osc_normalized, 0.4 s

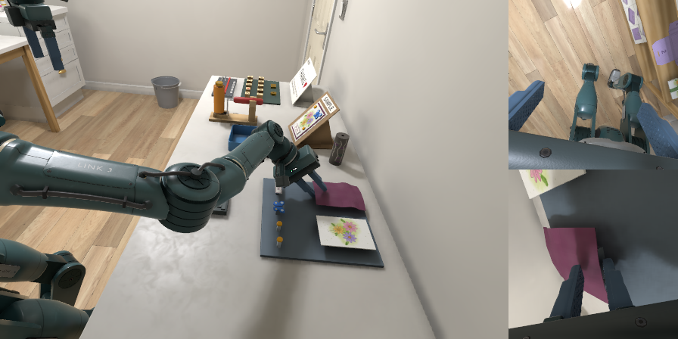R 657 -466 38, 43 -56 -70, -44 55 -71, 24. L 319 162 282, 0 0 -100, 0 -100 0, 110. Base. Camera 85 -688 524, 64 49 -60, 65 -76 7

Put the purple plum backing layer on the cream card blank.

[0.012, -0.019, 0.051, 0.000, 0.000, 0.000, 0.56, 0.000, 0.000, 0.000, 0.000, 0.000, 0.000, -1.00, 0.000, 0.000, 0.000]
